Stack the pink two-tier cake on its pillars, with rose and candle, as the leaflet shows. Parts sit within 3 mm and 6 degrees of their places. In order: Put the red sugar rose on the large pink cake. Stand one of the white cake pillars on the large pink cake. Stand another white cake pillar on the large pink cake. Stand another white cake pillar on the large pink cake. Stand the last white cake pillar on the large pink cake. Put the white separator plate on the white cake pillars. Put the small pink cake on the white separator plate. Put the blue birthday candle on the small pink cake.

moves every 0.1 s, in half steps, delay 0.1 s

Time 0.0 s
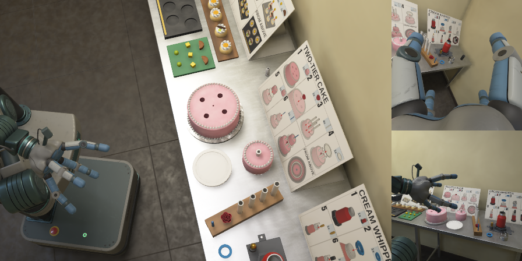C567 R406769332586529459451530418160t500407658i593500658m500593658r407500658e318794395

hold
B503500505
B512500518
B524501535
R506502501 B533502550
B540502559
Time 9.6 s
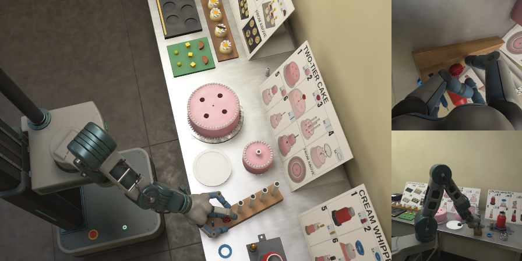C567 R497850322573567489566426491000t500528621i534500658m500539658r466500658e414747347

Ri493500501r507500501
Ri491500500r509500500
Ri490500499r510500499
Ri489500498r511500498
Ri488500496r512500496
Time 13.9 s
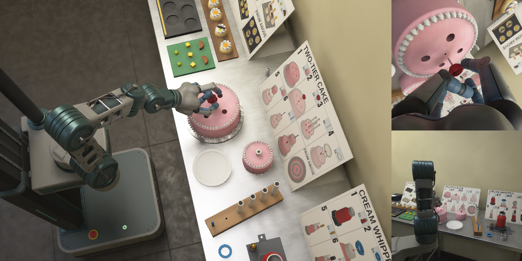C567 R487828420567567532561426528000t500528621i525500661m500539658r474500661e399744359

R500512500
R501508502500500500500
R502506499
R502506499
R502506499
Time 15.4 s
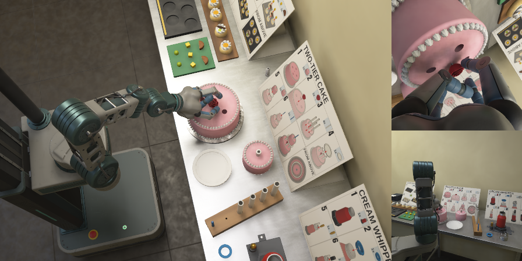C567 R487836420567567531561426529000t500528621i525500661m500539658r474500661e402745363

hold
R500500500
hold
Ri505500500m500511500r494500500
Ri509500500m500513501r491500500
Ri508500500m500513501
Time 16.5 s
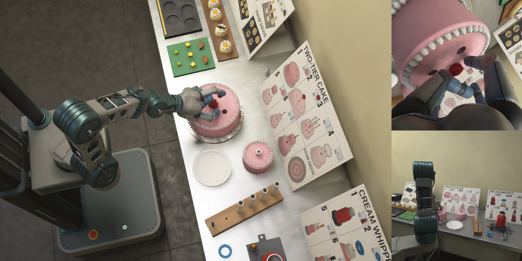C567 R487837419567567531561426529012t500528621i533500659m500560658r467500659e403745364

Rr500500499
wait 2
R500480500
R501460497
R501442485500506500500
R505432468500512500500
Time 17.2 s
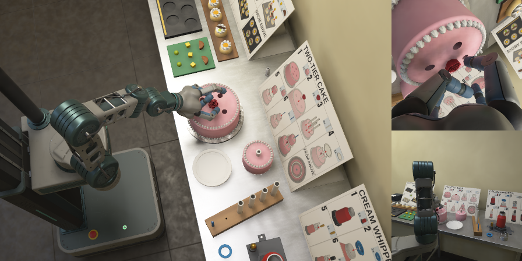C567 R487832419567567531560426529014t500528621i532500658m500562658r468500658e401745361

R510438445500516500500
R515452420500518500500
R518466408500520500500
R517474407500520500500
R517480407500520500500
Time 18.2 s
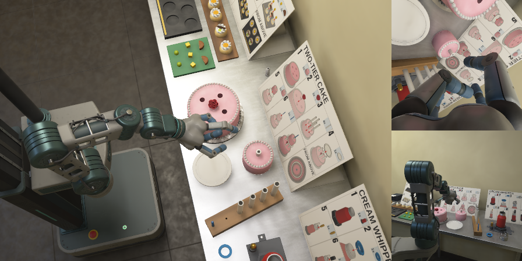C567 R495814376574567508567426507014t500528621i532500658m500562657r468500658e384744347

R517496402499522498500
R517500402499520498500e507498491
R517504402500520500500
R516506403500520500500
R517510413499518498500
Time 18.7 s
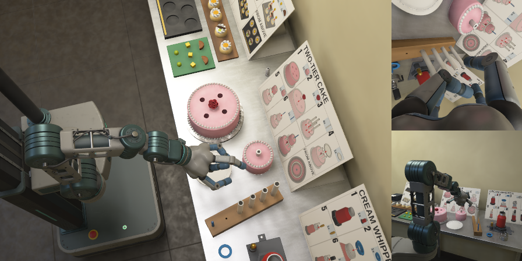C567 R500814348574567494567426494014t500528621i532500658m500562657r468500658e385744346

R514514422499516498500
R510516441500512500500
R506516464498508501500
R503510484
R501504496500502500500
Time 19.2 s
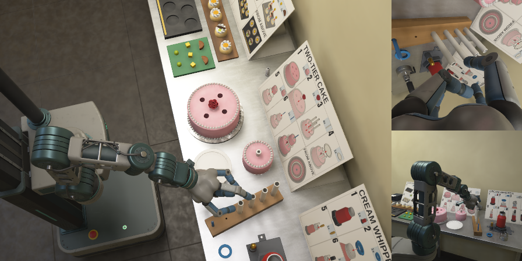C567 R503817330573567484565426486014t500528621i532500658m500562657r467500658e390745345

R500500500
hold
hold
hold
R510510498
R522524496
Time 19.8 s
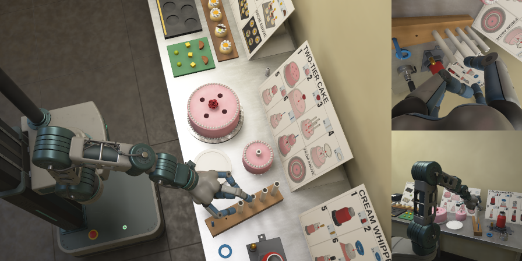C567 R503818329573567484565426485014t500528621i532500658m500562657r467500658e391745345

R524536496
R519542495
R509538497
R502532499
R498516501
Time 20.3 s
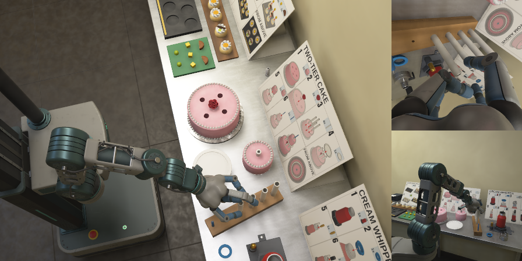C567 R508827328572567484565426485014t500528621i532500658m500562657r467500658e399746344

R500504500
hold
R500500500
Ri492500500r508500500
Ri493500501r507500501
Ri493500501r507500501
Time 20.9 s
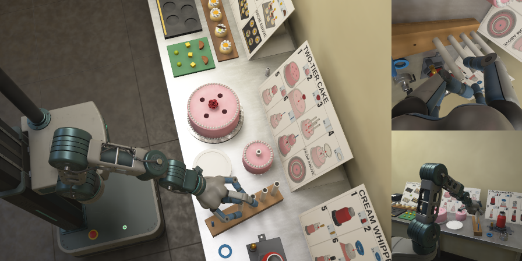C567 R508829328573567484565426485014t500528621i529500658m500562657r471500658e401746344

Ri493500501r507500501
Ri493500501r507500501
Ri493500500r507500500
Ri493500500r507500500
Ri491500499r508500499
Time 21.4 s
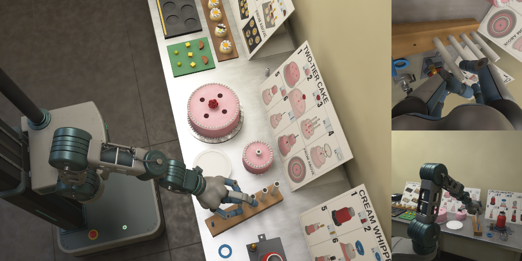C567 R508829328573567484565426485014t500528621i519500659m500562657r481500659e401746344

Ri491500498r509500498
Ri489500497r510500497
Ri488500495r511500496
Rr511500496
hold
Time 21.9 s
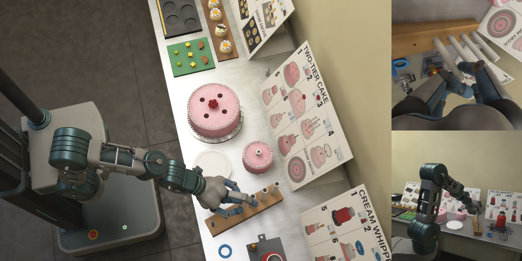C567 R508829328573567484565426485014t500528621i515500660m500562657r484500660e400746344

R500498500r512500495
R500480500
R501460502
R499440504499498498500
R498428513497496499500
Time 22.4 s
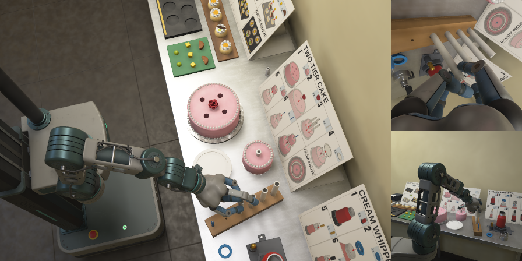C567 R508823329573567484565425485014t500528621i515500660m500562657r484500661e398746345

R493426539496490501500
R490432565494486500500
R486444584494484500500
R486458595494484500500
R486468601494482500500
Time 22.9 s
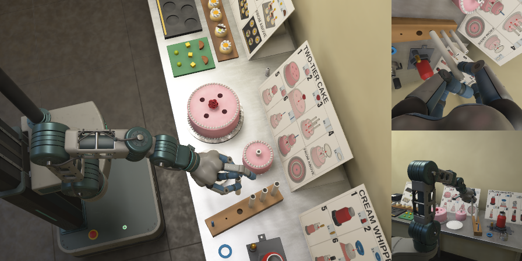C567 R505805344575566489566425496014t500528621i515500660m500562657r484500661e388744347

R485476604494482500500
R484480602496484499500
R484482602496484499500
R482486602494484500500
R483490604494484500500
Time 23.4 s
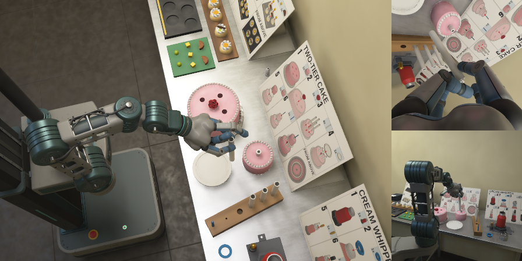C567 R501799372576565498565424510014t500528621i515500660m500562657r484500661e385745349

R485492604494484500500
R485494604494484500500
R483496604494484500500
R483496604494484500500
R485498604496484499500
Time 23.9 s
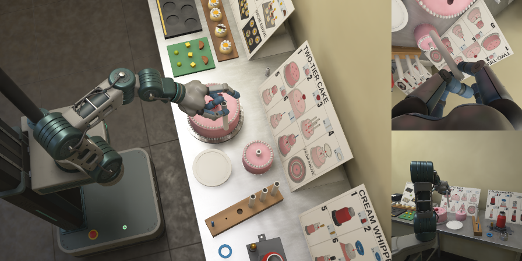C567 R496797400576565505562425525014t500528621i515500660m500562657r484500661e392745353

R485502604495484498500
R483506604493482498500
R484510602494484500500
R486520590496486499500
R487530575496486499500
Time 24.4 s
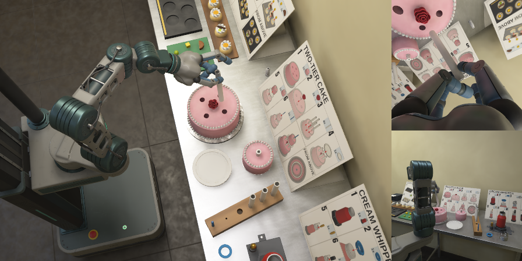C567 R492799428575565513557427538014t500528621i515500660m500562657r484500661e401744365

R492536543
R497536514
R500522500
hold
hold
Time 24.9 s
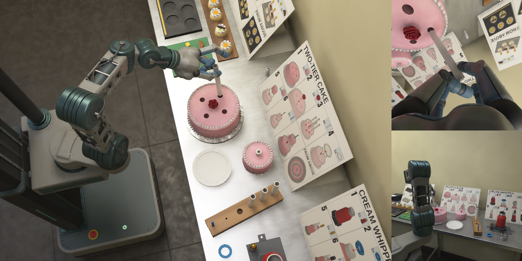C567 R490807436574565516555427542014t500528621i515500660m500562657r484500661e404744373

hold
hold
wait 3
R502506499498500501500
R502512499496500499500
R502512499
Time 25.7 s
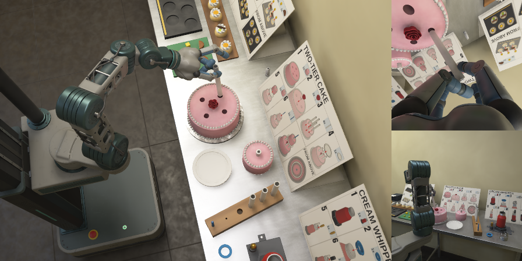C567 R491807436574565515555428542014t500528621i515500660m500562657r484500661e404744373

R500510500
R499506503
R498504505
R496502506501500502500
R499502503503500503500
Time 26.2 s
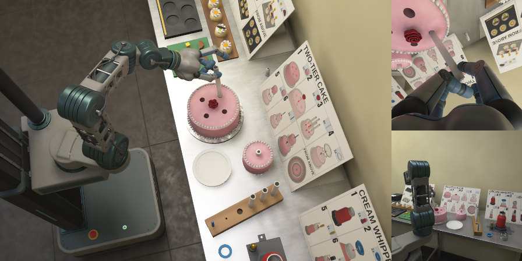C567 R490809437574565515555428543014t500528621i515500660m500562657r484500661e405744374

R505498490510500505500
R511498477520500508500
R514498467525500510500
R514500467523500511500
R508502476515498507500
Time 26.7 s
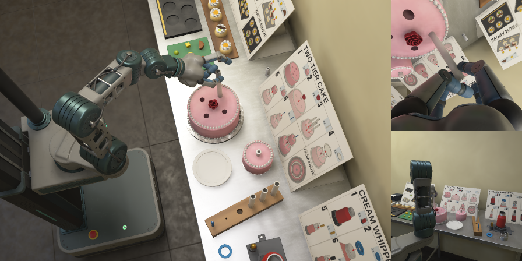C567 R492810432570567524560426532014t500528621i515500660m500562657r484500661e403744368

R505504485510498503500
hold
R501502497
hold
hold
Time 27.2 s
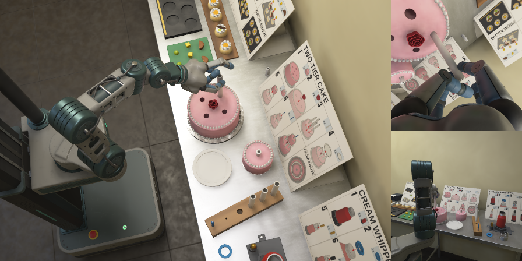C567 R493810430568567529561426528014t500528621i515500660m500562657r484500661e401744364

R500514500
R500530500
R500542500
R500548500
R500552500
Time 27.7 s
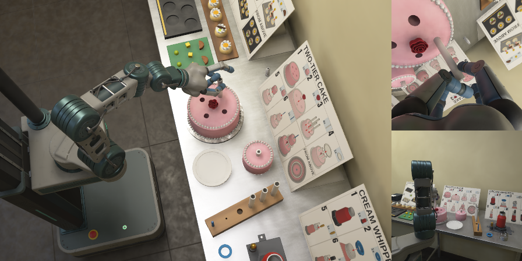C567 R494817430568567528561426528014t500528621i515500660m500562657r484500661e402744365

R500548500
R500540500
R499530498
R499516498
hold
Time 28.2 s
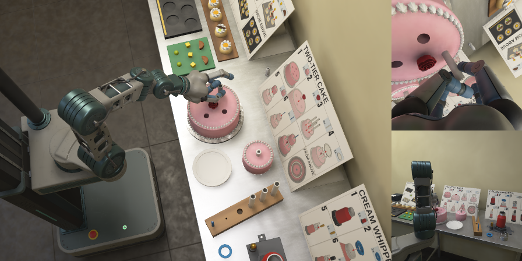C567 R493828430568567529561426528014t500528621i515500660m500562657r484500661e406745370

hold
hold
Ri507500500r493500500
hold
Ri507500500r493500500
Ri507500500r493500500
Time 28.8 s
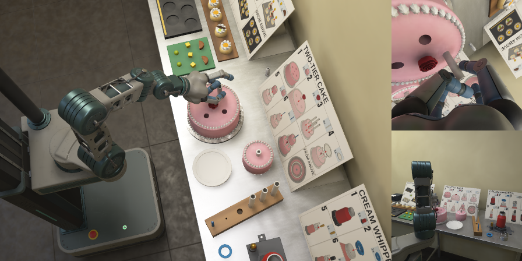C567 R493828429568567529561426528014t500528621i520500660m500562657r479500661e406745370

Ri506500499r495500499
Rr496500499
Ri502500498r498500498
Ri500500498r500500498
hold
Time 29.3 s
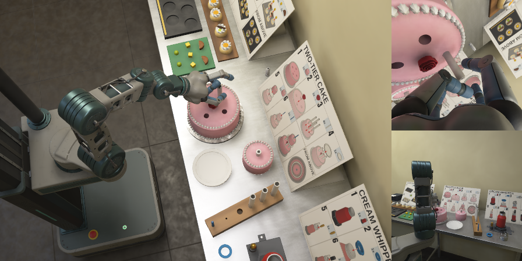C567 R493828429568567529561426528014t500528621i527500659m500562657r473500659e406745370

hold
hold
R500480500
R501460497500502500500
R502444482500504500500
R508440463500508500500
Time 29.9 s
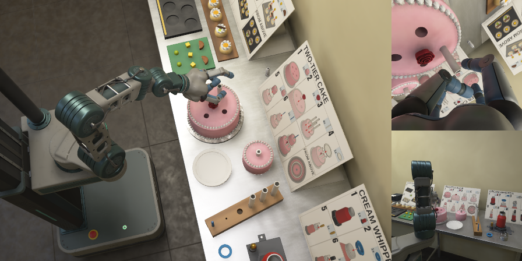C567 R493822429569567528561426527014t500528621i526500658m500562657r474500658e404744368

R515454435500514500500
R519474412500518500500
R519486401500518500500
R520490397502518499500
R521494399500518500500
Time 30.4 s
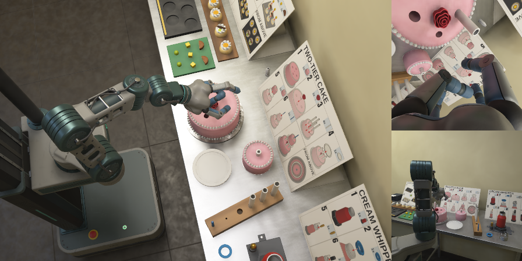C567 R498813408572567519564426518014t500528621i526500658m500562657r474500658e397744359

R521496399500520500500
R521496399500520500500
R521498399500520500500
R522500398500520500500
R521502399502518499500
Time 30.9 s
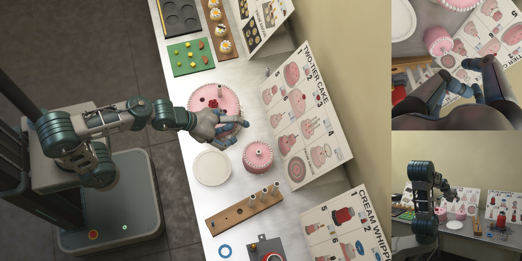C567 R504812380574567506567426506014t500528621i526500658m500562657r474500658e392744354

R520502397501518497500e503500484
R521504399499520498500e509500484
R521506401500520500500
R519508401500518500500
R519512406499518498500
